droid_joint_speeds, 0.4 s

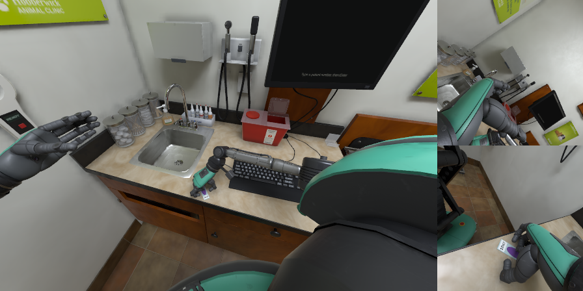R joints 32 42 -53 82 88 -65 -66, 406 -153 -4, -11 0 -99, 6 100 -1, 25, tips 16 19 106, 17 75 107, 6 44 75, -10 40 66, -22 39 60. L joints 12 20 3 114 -80 58 -139, 452 100 415, -17 -97 15, -99 17 -1, 96, tips 15 12 123, 21 -106 124, 4 -106 125, -13 -107 122, -28 -104 102. Torso joints 401. Camera 78 -40 607, 64 -36 -68, -48 -88 1

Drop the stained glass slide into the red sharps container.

[0.00, 0.00, 0.00, -0.01, 0.00, 0.00, -0.01, 0.81, 0.000, 0.013, -0.001, 0.000, -0.014, 0.000, 0.000, 0.000, 0.000, 0.000, 0.000, 0.000, 0.000, 0.000, 0.000, 0.00, 0.00, 0.00, 0.00, 0.00, 0.00, 0.00, 0.00, 0.000, 0.000, 0.000, 0.000, 0.000, 0.000, 0.000, 0.000, 0.000, 0.000, 0.000, 0.000, 0.000, 0.000, 0.000, 0.000]
